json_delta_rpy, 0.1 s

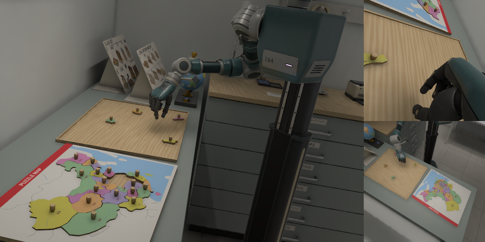R 208 -416 78, 1 -1 -100, 99 16 1, 10, tips 15 29 124, 15 65 126, 6 43 74, -10 40 66, -21 39 59. Base. Camera 1080 677 564, -63 -70 -33, -76 63 14

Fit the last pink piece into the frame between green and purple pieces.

{"arm": {"position": {"x": -26.3, "y": -13.0, "z": 0.1}, "rotation": {"roll": 0.0, "pitch": 0.1, "yaw": -3.3}}}
